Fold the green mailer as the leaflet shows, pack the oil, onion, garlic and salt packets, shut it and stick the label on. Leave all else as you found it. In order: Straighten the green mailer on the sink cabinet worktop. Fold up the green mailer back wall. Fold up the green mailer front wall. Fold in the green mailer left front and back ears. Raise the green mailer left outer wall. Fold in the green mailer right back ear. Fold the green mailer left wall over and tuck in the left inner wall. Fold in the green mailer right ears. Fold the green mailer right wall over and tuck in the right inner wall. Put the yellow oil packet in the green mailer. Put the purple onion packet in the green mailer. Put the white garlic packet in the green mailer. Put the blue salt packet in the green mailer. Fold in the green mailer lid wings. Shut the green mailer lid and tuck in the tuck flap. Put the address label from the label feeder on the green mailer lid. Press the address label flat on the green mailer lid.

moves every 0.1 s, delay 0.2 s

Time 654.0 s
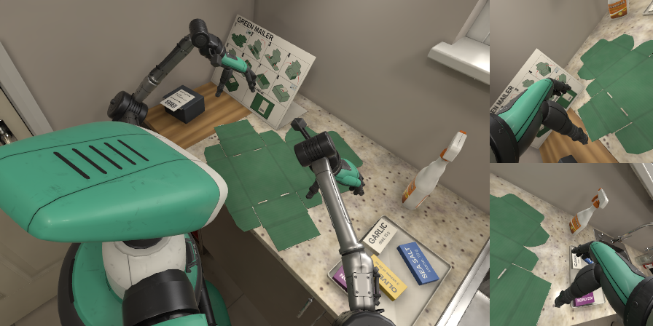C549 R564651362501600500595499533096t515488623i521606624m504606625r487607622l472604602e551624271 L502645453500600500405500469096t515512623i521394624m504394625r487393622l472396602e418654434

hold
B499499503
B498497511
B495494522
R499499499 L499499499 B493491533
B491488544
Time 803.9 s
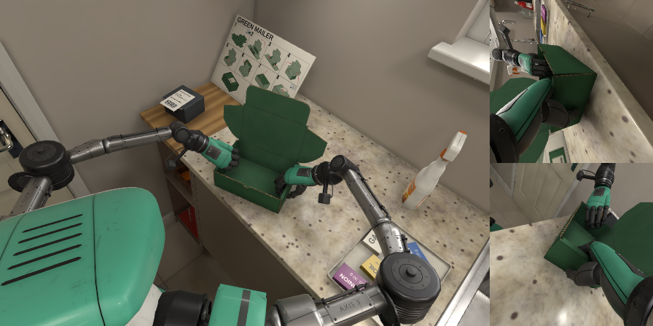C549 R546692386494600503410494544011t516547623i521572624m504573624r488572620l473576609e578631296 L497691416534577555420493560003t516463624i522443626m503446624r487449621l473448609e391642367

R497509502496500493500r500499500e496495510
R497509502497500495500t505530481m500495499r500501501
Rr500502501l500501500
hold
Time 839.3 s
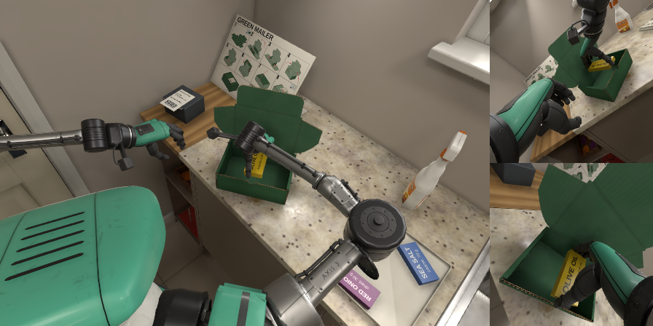C549 R514671404507600500526498597096t515486622i521609623m504608624r488608621l472602604e566620316 L458657396530593523426538444036t515479624i521427626m503428626r487427621l473424610e348612339

L501499499
R501499499
hold
hold
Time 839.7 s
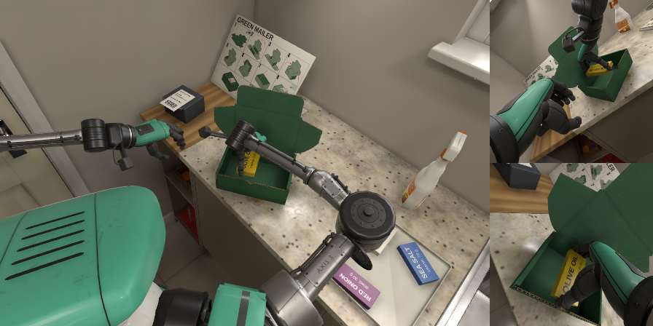C549 R511672405507600500526498597096t515486622i521609623m504608624r488608621l472602604e562620320 L458657396530593523426538444036t515479624i521427626m503428626r487427621l473424610e348612339

R499509505
R498519509
R498529507
R499533502
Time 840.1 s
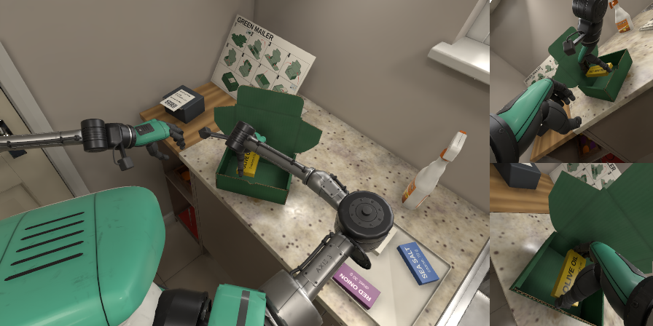C549 R510676407506600500526498597096t515486622i521609623m504608624r488608621l472602604e562622322 L458657396530593523426538444036t515479624i521427626m503428626r487427621l473424610e348612339

R500532499e499511504
R500528498e499509503
R500521499e499506502
R500514499
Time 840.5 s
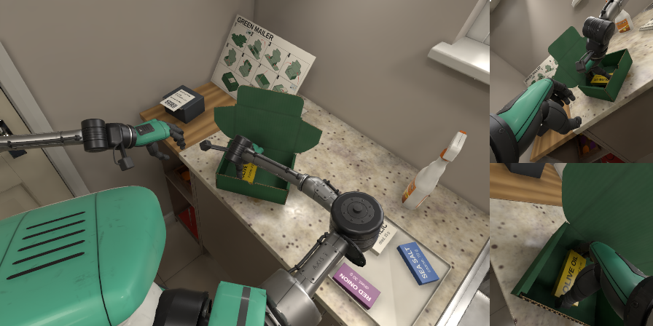C549 R510688408507600500526498597096t515486622i521609623m504608624r488608621l472602604e561626324 L458657396530593523426538444036t515479624i521427626m503428626r487427621l473424610e348613339

R500507499t499509502r499496501
hold
R500501500
hold
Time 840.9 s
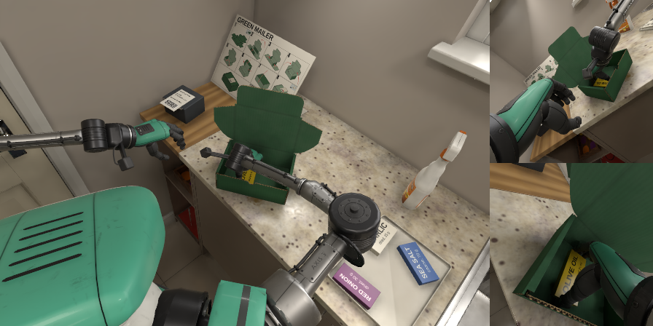C549 R510693408507600501526498597096t515485622i521609623m504608624r487608621l472602604e561628324 L458657396530593523426538444036t515479624i521427626m503428626r487427621l473424610e348612339

Rt499507502i500493503r500498501
Rt500502501i500498501m500499500r500499500
Rt500499500i500500499m500501500r500501500
Rt500500499i500501499m500502499r500502499l500502499
Rt500500499i500501499m500502499r500502499l500502498
Ri500501499
Ri500501499l500503498
Ri500502498l499503498
Ri500502497
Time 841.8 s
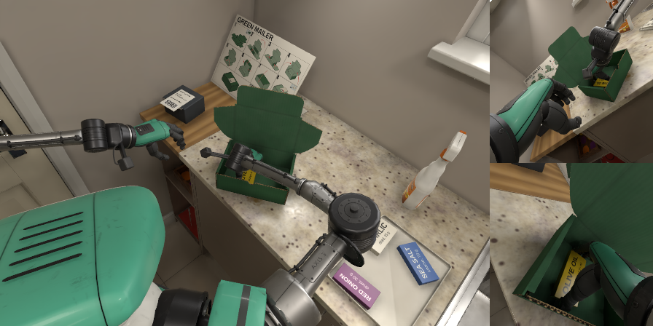C549 R510693408506600501526498597096t515483620i520610622m504610623r487610620l473602604e561628324 L458657396530593523426538444036t515479624i521427626m503428626r487427621l473424610e348612339

Ri501503497l499503498
R500499500l499503498
R500493500i500501500
R500485500i500499501
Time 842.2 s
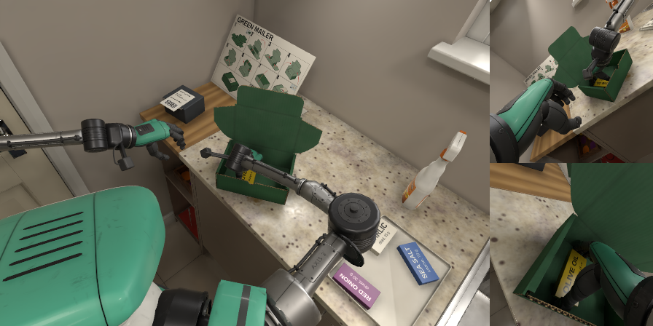C549 R510694408506600500526498597096t515484620i521612620m504610623r487610620l472602603e561628324 L458657396530593523426538444036t515479624i521427626m503428626r487427621l473424610e348612339

R498474500
R497465500i500499501m500501499r500501499l499506496
R501461498t500499500
R509462494l500506496e506485490
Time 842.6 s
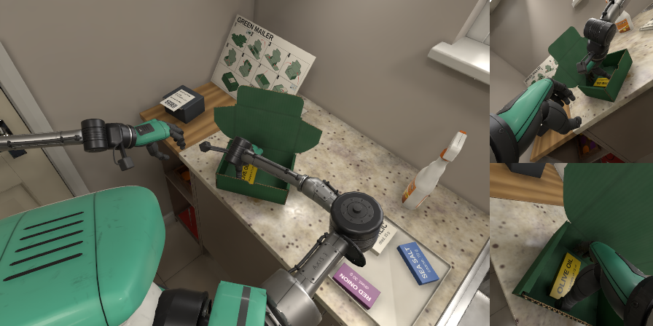C549 R510686408506600500526498597096t515484620i521612621m504610623r487610620l472602603e561626324 L458657396530593523426538444036t515479624i521427626m503428626r487427621l473424610e348612339

R521469488i500499500r501501500l499506496e513489481
R532478483l500504497e521497473
R543490484499500500500l499504497e524505469
R550497488e523508467
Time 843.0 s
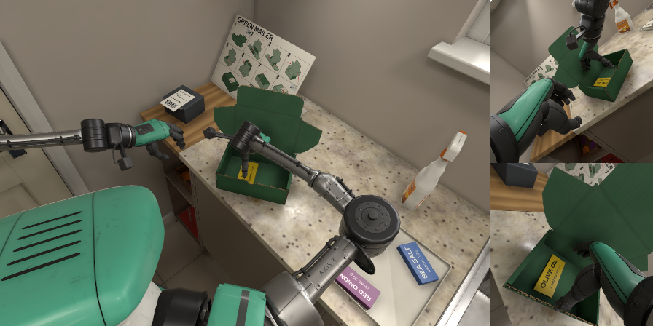C549 R518670403507600500526498597096t515483620i521611621m504611622r488612619l472607600e567621315 L458657396530593523426538444036t515479624i521427626m503428626r487427621l473424610e348612339

R553501491500501500500e520509468
R553501491500502500500e517510469
R552500490e515510469
R552502487e513512469
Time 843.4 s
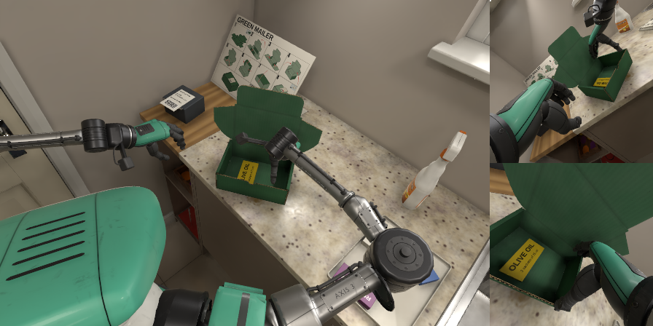C549 R540669398507600500527498596096t515483620i521611621m504611622r488612619l472607600e575624300 L458657396530593523426538444036t515479624i521427626m503428626r487427621l473424610e348612339

R551501484500498500500
R548501480500494500500
R539501474500489500500
R530501470500485500500
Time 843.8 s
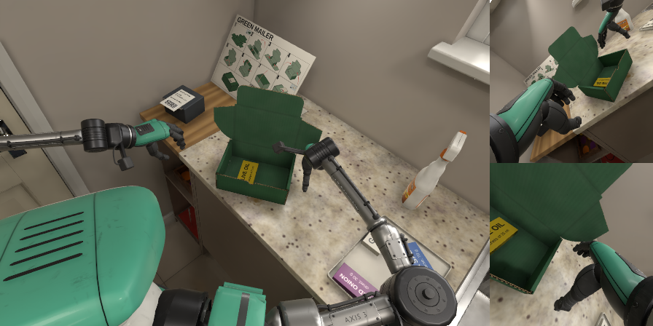C549 R562670390506600500523498597096t515483620i521611621m504611622r488612619l472607600e580630285 L458657396530593523426538444036t515479624i521427626m503428626r487427621l473424610e348612339

R521501469500482500500
R515501470500481500500
R510501471499481500500
R508501471499482500500
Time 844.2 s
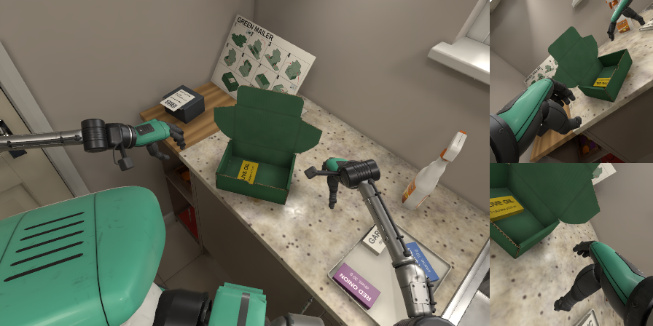C549 R572671376507600503498498600096t515483620i521611621m504611622r488612619l472607600e581637268 L458657396530593523426538444036t515479624i521427626m503428626r487427621l473424610e348612339

R507501471500482500500
R506501471500481501500e495512479
R504501471499481501500e496512482
R503501471499481500500e495512483
